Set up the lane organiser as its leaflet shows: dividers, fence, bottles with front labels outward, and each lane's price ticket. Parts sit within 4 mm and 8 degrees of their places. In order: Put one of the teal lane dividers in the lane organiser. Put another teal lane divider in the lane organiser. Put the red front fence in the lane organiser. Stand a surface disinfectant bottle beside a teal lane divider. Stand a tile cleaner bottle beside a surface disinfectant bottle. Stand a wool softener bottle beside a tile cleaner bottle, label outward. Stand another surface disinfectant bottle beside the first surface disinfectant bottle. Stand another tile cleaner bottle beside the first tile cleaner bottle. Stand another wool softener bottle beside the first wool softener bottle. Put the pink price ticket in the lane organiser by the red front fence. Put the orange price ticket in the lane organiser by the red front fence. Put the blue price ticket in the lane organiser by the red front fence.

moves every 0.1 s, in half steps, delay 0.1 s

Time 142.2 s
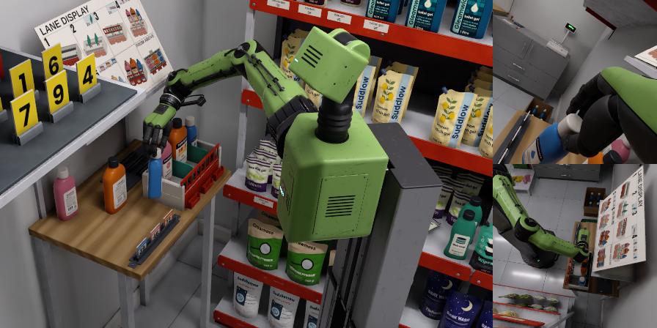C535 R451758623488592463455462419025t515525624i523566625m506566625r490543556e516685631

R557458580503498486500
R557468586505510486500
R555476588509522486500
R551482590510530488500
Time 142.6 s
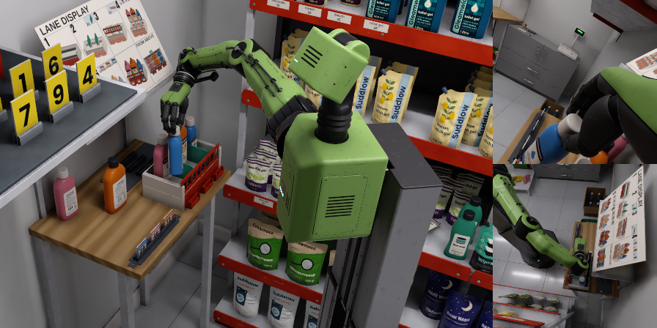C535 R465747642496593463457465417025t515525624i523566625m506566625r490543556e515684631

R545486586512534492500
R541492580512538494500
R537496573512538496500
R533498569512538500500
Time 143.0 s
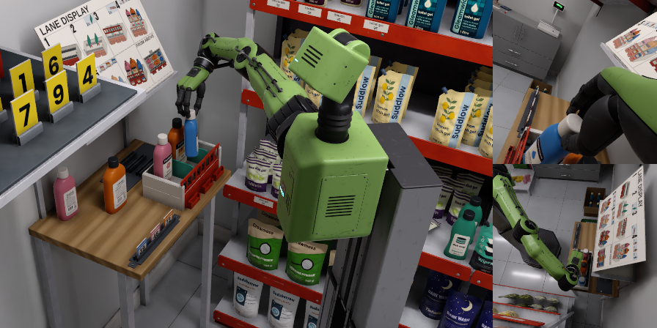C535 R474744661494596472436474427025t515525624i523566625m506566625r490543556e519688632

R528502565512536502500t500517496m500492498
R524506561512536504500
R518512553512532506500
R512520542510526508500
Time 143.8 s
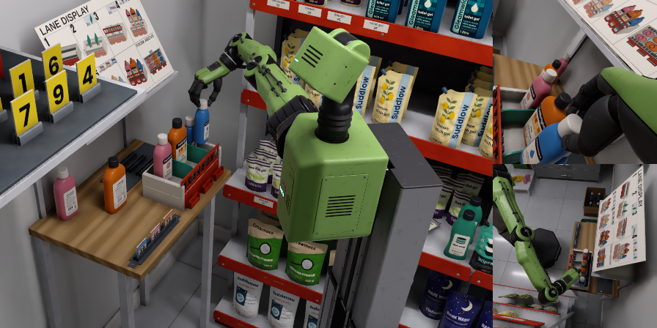C535 R482748682479597489414477455025t515525624i523565625m506566625r490543556e526695633

hold
hold
hold
R500498500
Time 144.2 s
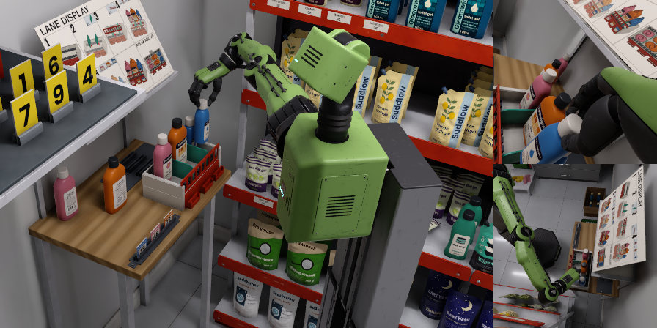C535 R482748682479597490414477455025t515525624i523565625m506566625r490543556e526695633

hold
hold
hold
R502512500502500498500
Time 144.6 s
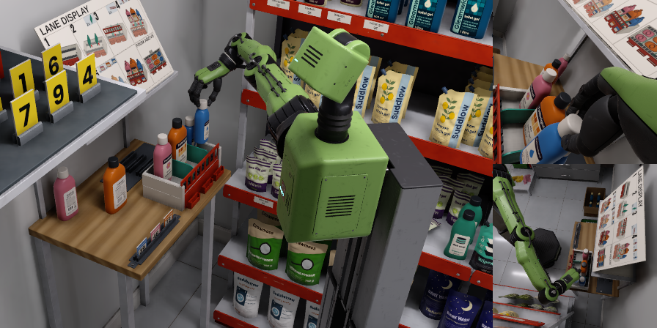C535 R482748682479597490414477455025t515525624i523565625m506566625r490543556e526695633

R504526498504500498500
R504534496
R502534496502502500500
R502534496502502500500
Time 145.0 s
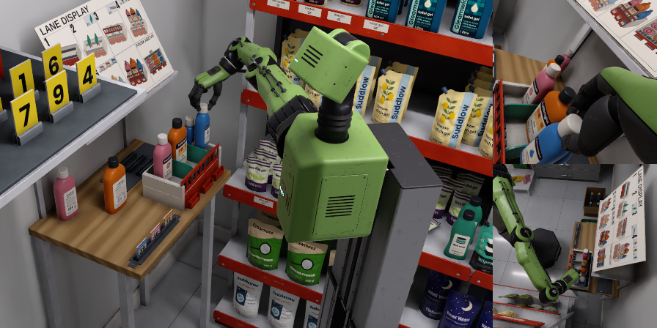C535 R482753682480598491414479455025t515525624i523565625m506566625r490543556e527696633

R502534496502502500500
R500534496502502500500
R500528498502502500500
R500516498502502500500
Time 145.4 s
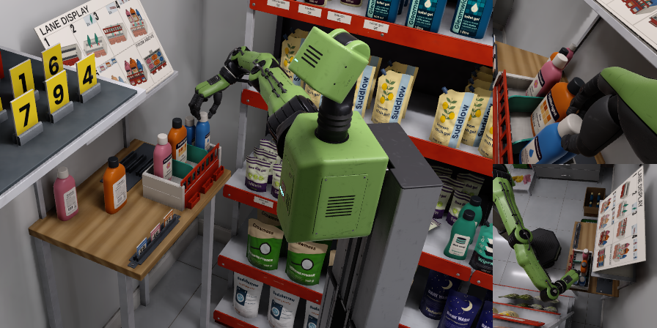C535 R482761681480598493413479456025t515525624i523565625m506566625r490543556e529698633

hold
hold
hold
R502504500502500502500
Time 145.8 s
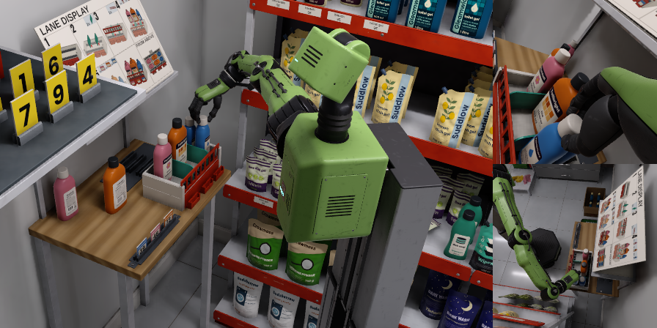C535 R482763681480598494412480456025t515525624i523565625m506566625r490543556e530699633

R502512500502500504500
R502516498
R500514498502500502500
R500512498502502500500
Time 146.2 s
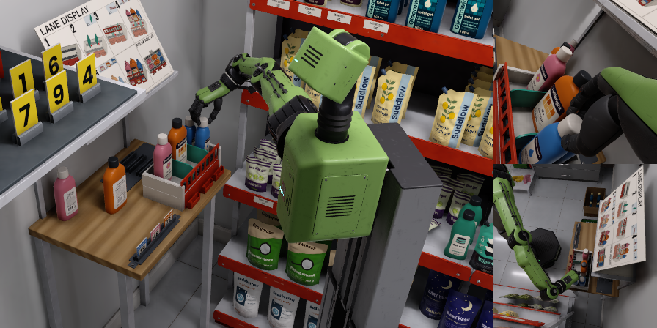C535 R483765681479598495413478456025t515525624i523565625m506566625r490543556e531701633

R500510498
R502508496
hold
hold
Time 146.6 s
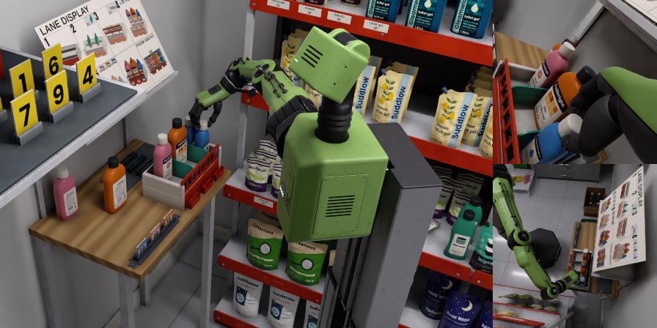C535 R483768681478598496412479457025t515525624i523565625m506566625r490543556e531701632

hold
Rt501513497i499494499m500494498
R500502500t500504499i500498499m500498499
Rt500499500i500501500m500501500
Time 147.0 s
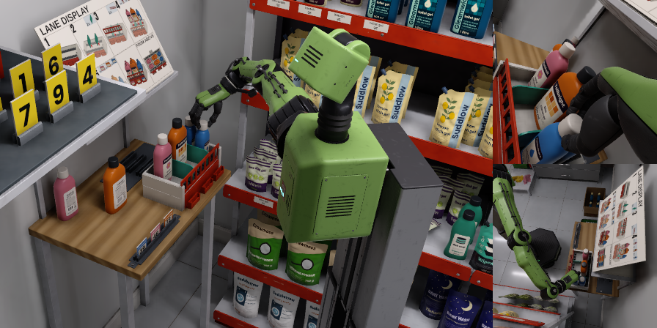C535 R483768681478598496412479457025t515525624i523566625m506566625r490543556e531701632

Rt500498500i500502500m500502500
Rt500497500i500503500m500503500
Rt500496500i500504500m500504500
Rt500495500i500506500m500507500r500498504
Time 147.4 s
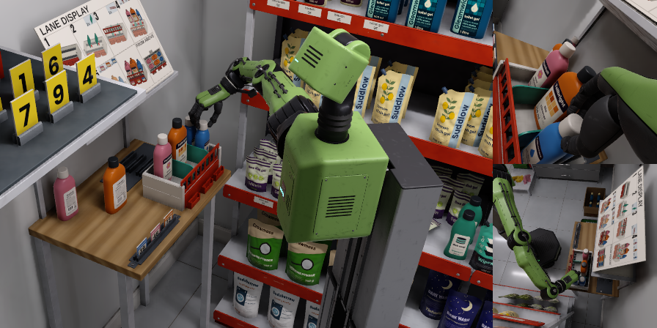C535 R483768681478598496412479457030t514523624i524568625m506569626r490543556e532701632

Ri500505500m500505500r500497506
Rt501499500r500498507
Rr500499506
R500496500
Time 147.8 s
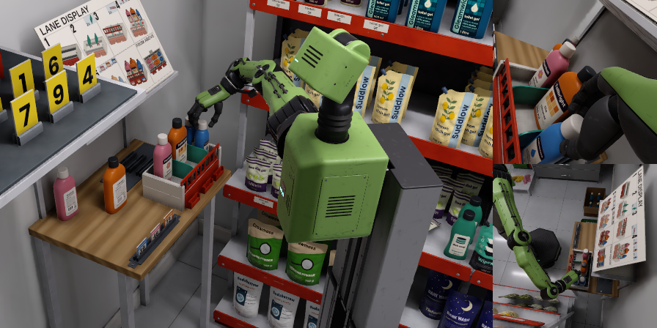C535 R483768681478598496412479457041t514519624i524574625m506575626r490541561e532701632

R500484502r500500502
R500472504498498500500r500500501
R500464504496496500500
R502462502e488492502
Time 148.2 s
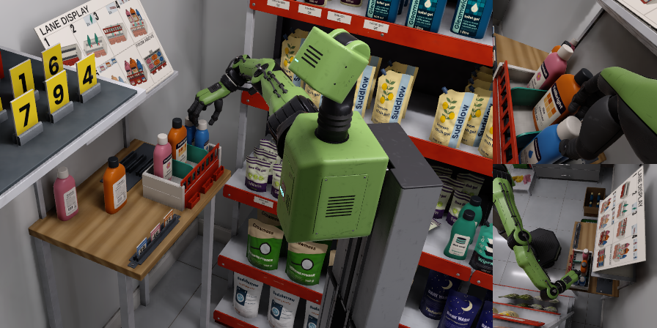C535 R483765681478598495413478456041t515519624i524574625m506575626r490540565e531700633

R502464502498498500500
R502468502498498500500
R502484500
hold
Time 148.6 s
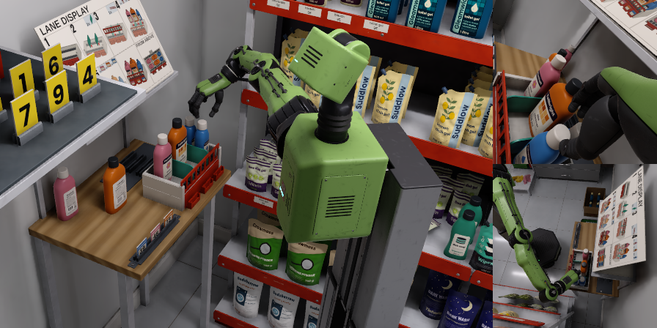C535 R483759682479597493413478455041t515519624i524574625m506575626r490540566e529699633

hold
hold
R500498500
R497500486498492498500t500492500i500509500m501508500
R491506462494480494500t500490500i500510500m501509500
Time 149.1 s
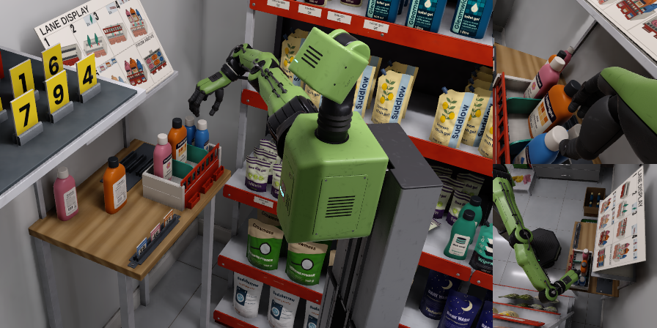C535 R483757682479597492414478455041t515519624i524575625m506575626r490540566e529698633

R486514435488468494500t500492500
R481518415486458493500
R476524405486456495500
R470528401488458500500
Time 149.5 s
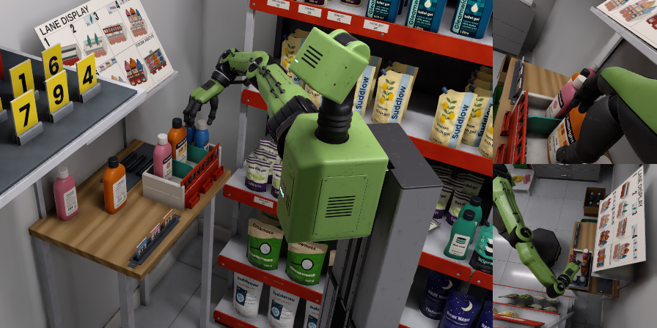C535 R480760667487597481426477436059t515510624i524584625m507584626r490540566e527696633

R466530401490462506500
R462530402492466508500
R457534406498472512500
R449534412501478514500
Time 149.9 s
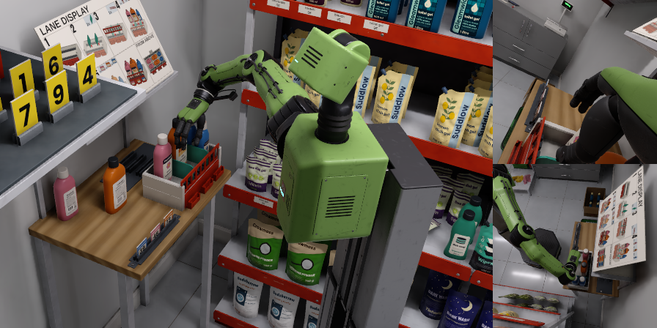C535 R474766649490595472444471422060t515509624i524584625m507584626r490540566e524692633

R441534418507486518500
R433532423511494520500
R425532431517502523500
R416530439521510525500
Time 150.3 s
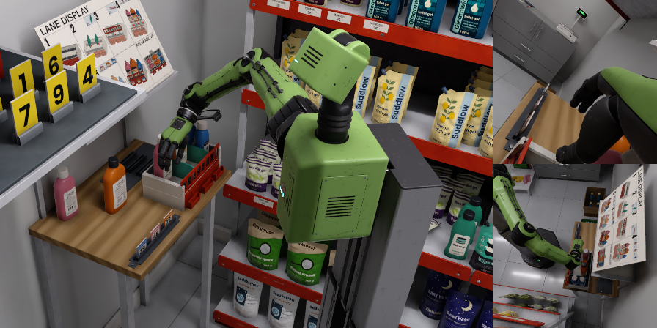C535 R459774629480595476458469415060t515509624i524584625m507584626r490540566e522691633

R414526449525518527500
R416520457527524529500
R423510465527530527500
R431504473527534527500
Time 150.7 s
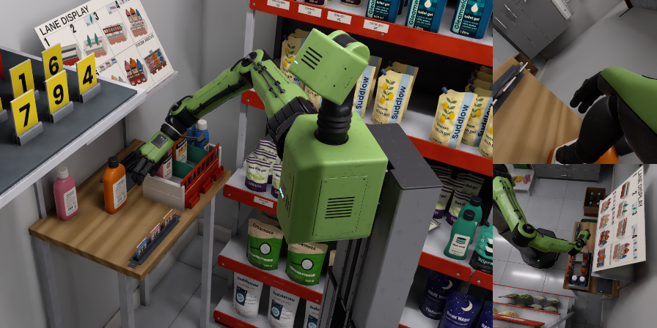C535 R441779619461592497452477416060t515509624i524584625m507584626r490540566e522692633

R437496480525538525500
R445490484521542523500
R450484490517546521500
R458480494513550519500
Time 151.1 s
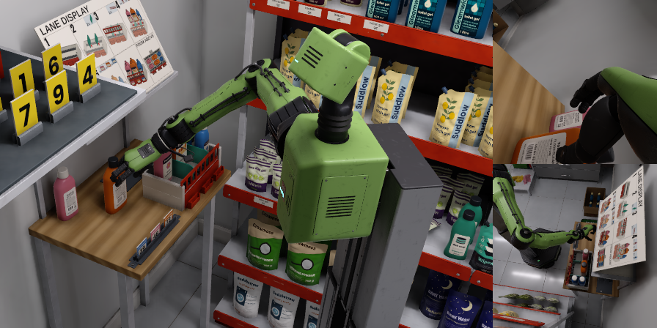C535 R429778616450583525433481428060t515509624i524584625m507584626r490540566e526698632

R466474499509552516500
R472470501507554514500
R476470503504556510500
R476470505500556506500
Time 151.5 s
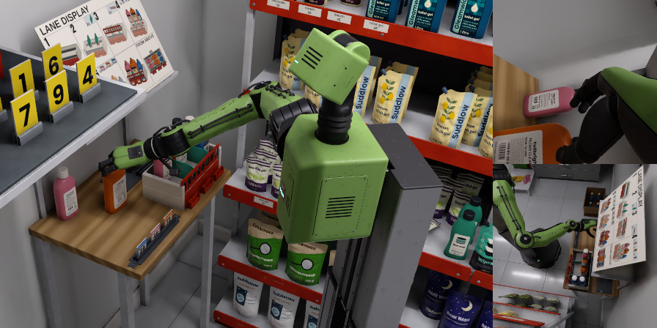C535 R423772617455575548413477456060t515509624i524584625m507584626r490540566e530713629

R476470509496556502500
R475470513494556498500
R479472519492552494500
R481480525490544492500
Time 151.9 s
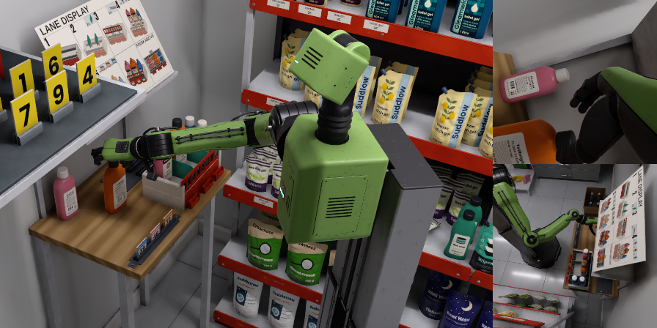C535 R419767619474577559404475490060t515509624i524584625m507584626r490540566e525732618

R489490524492530494500
R495494514496514496500
R502496506
hold
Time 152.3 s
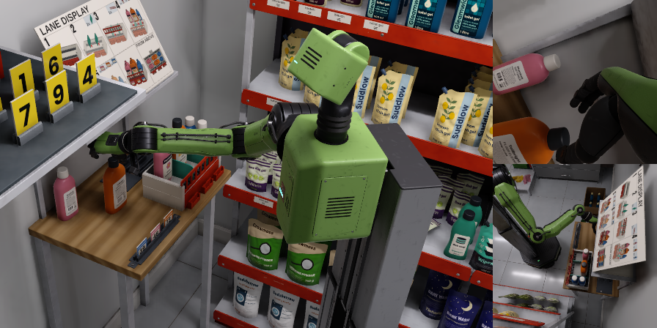C535 R417765622491581558403480513060t515509624i524584625m507584626r490540566e516738611

hold
hold
R502510508500498498500t500505500i500496500m500495500
R501520514502498496500t500506500i500495500
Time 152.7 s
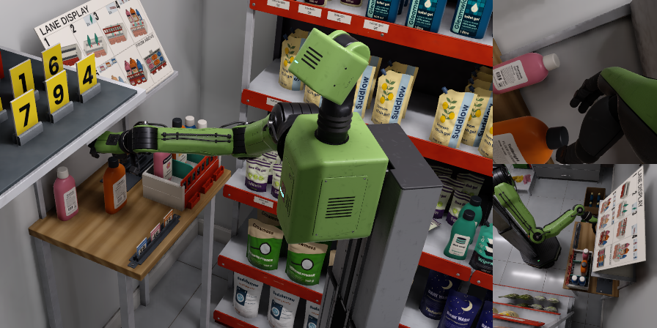C535 R417764622492580559403480513059t515509624i524584625m507584626r490540566e516737611

R501526516502498494500i500495500m500495500
R501526514i500499500m500498499
R500526512500500496500t500508499i500496500m499496499r500500499
R502524510500500496500t500501500i500499500m500498500r500500501
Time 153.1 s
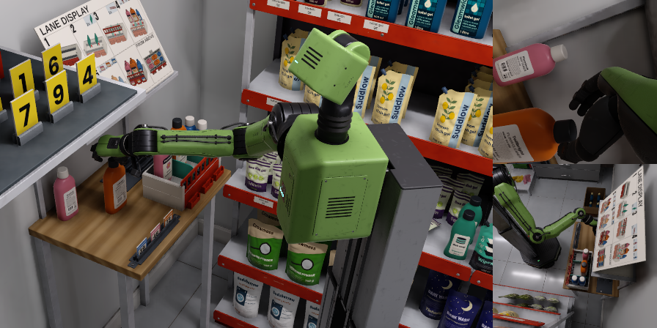C535 R418769625493580560402483512049t515515624i524579625m507578625r490540566e517738611

R500514504t500507499i500495499m500496499r500500499
Rt500498500i500500501m500501500r500500501
R500500500i500501500
hold
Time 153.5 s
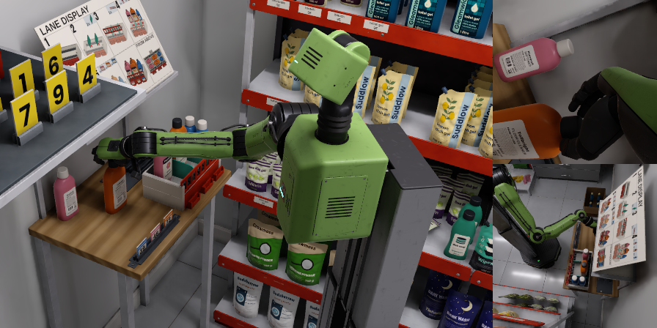C535 R418772627495580560402485512042t515519624i524576626m506576625r490540566e517739610

Rt500503501i500495500m500496501
Rt500505500i500496500
Ri500495500m500495500
Rt500505500i500495500m500494500
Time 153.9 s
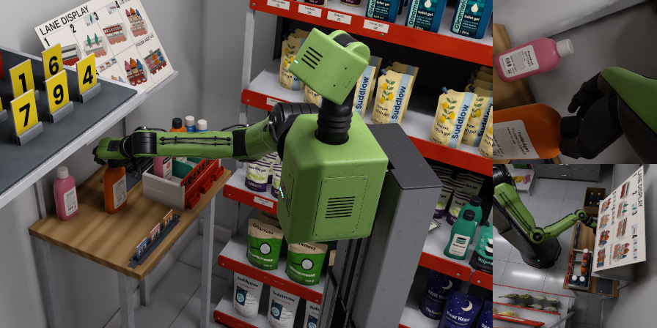C535 R418772627495580560402485512037t515521624i524573625m506573626r490540566e517739610

Rm500494500
Rt500498500i500495500m500495500
Ri500495500m500494500
Ri500495500m500500499
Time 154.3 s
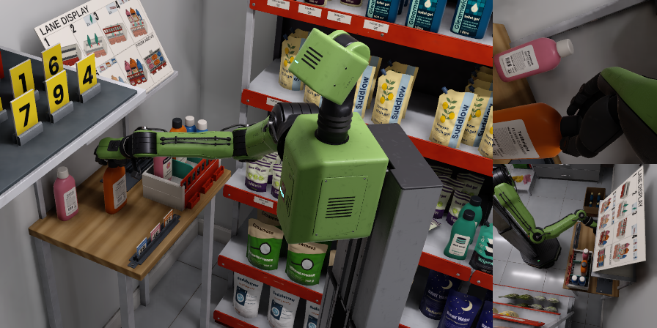C535 R418772627495580560402485512031t515521625i524567625m506567626r490540566e517739610

Ri500495500
Ri500495500
Rt500504500i500498500m500497500
Rt500510499i499497499m500495500r500500497
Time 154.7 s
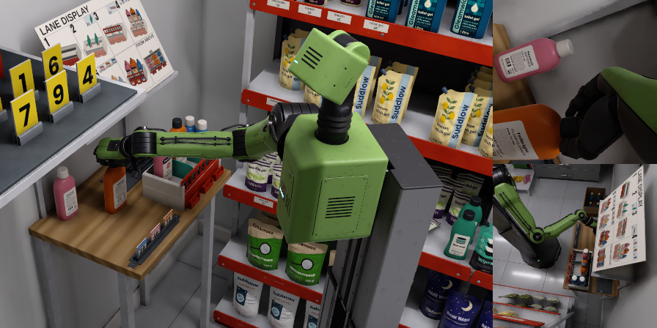C535 R418772627495580560402485512030t515520624i524563626m506567625r490540566e517739610

Rm500495499
Ri499495498r500500497
Rt501509498i499494498m500495498r500500497
Rt501511498i499494498m500495498r500500497
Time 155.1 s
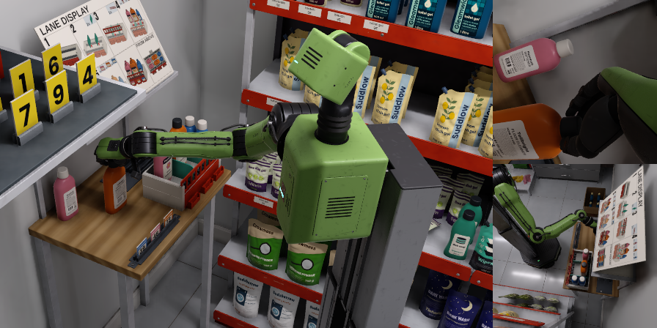C535 R418772627495580560402485512027t515522624i524563626m506565625r490540563e517739610

Rr500500497
R500498500r500500497
R500486500502500500500
R500474498504500500500r500501498
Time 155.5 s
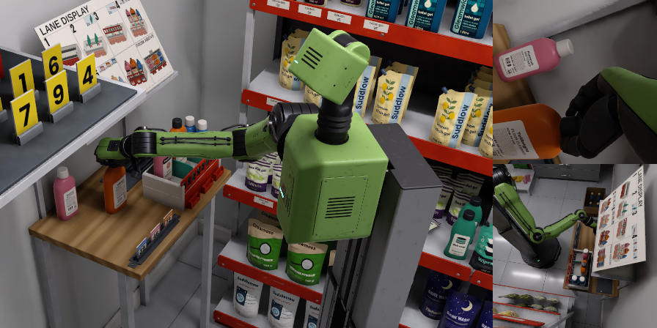C535 R418772627495580560402485512027t515522624i524563625m506565625r490540559e517739610

R498468496506492504500t500512497i499494498m499495498r500501498
R498468492510482508500t500514497i499493498m499494498
R496478490512472510500t500516496i499492497m500493497r500501499
R490490492510466510500
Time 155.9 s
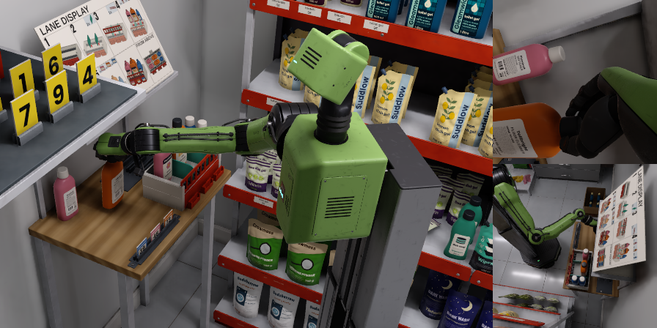C535 R417767626487576563402481503026t516523624i524563625m506564625r490541557e518736613

R488498494510464510500t500518496i499490497m500491497r500501499
R490500494508462510500
R494500492506462508500
R498498492504462508500
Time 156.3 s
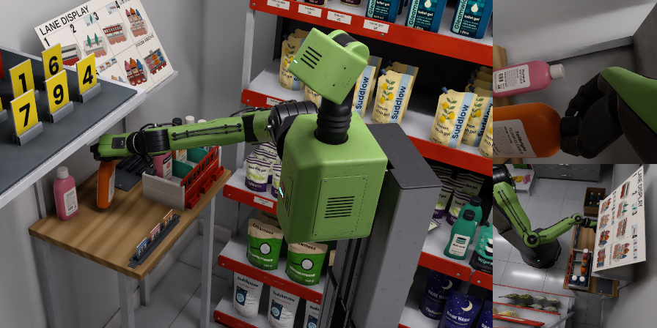C535 R414766625465570562406475476025t515522624i524562625m506564625r490543556e524730619

R500498490502460506500
R502498490502460504500
R504498490502460502500
R508496488502460500500
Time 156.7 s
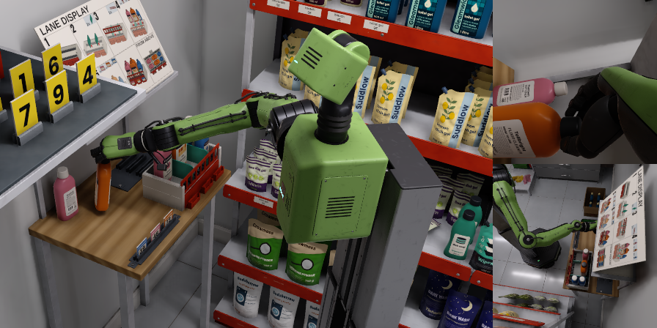C535 R413766623446568550418472450025t515522624i524562625m506564625r490543556e527720626

R513496486502460500500
R515496485504460498500t502519496
R519496485506462496500
R521496485506462496500
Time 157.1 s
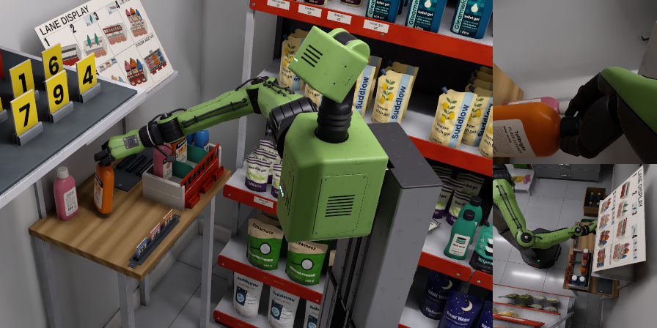C535 R415766620434567534436474428025t515522625i525562625m506563625r490543556e527710629

R523494487504462496500
R529496487504460494500
R531496485502460492500
R533494485502462490500
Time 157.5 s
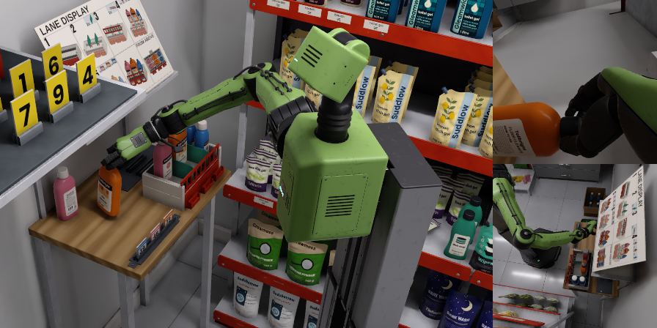C535 R420766617429569517458479412025t516522625i525562625m506563625r490543556e526701632

R537492485500464488500
R539492485501464486500
R543492484501464484500
R543496484501464484500
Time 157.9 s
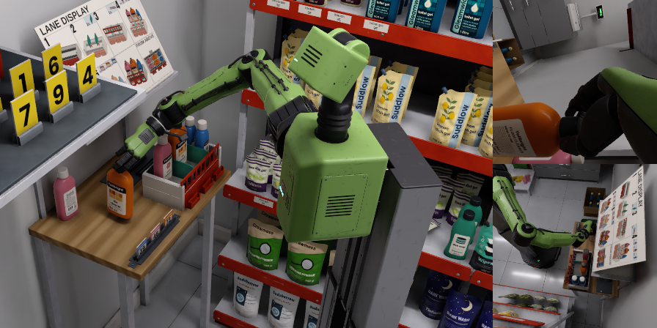C535 R428765613434575499482482403025t516522625i525562625m506563625r490543556e521692632

R543502482501470486500
R539512483502476488500
R524508489
R510502494500496496500
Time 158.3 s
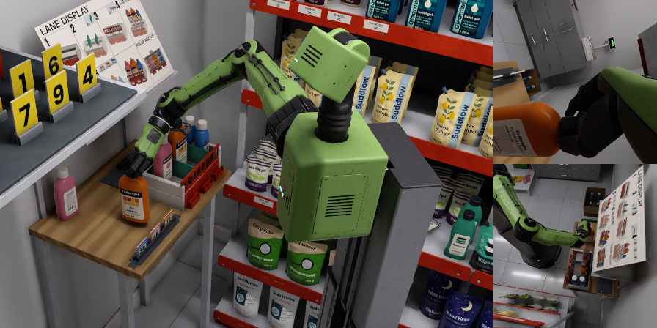C535 R436766610441580488499484401025t516522625i525562625m506563625r490543556e517685632

R502498498
hold
hold
hold
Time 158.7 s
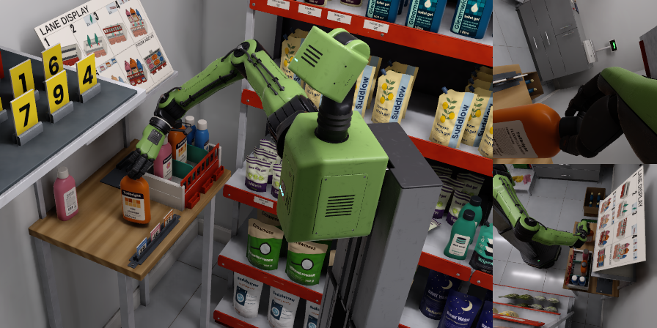C535 R437767609443581487500484401025t516522625i525562625m506563625r490543556e516684631

hold
R500498498
hold
hold
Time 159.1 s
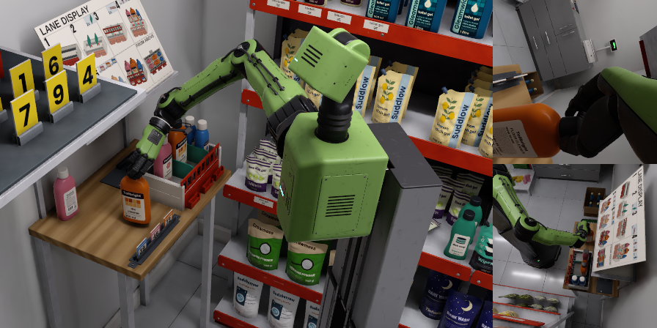C535 R437767609443581487500484401025t516522625i525562625m506563625r490543556e516684631

hold
R500504496502498504500
R502510494504500506500
R502516494504504506500
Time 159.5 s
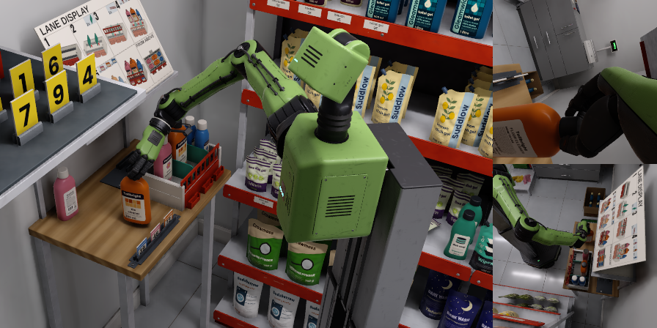C535 R437768608442580487501485401025t516522625i525562625m506563625r490543556e516685632

R502516496502508504500
R502516498500510502500
R502516498500510500500
R502510498500506500500
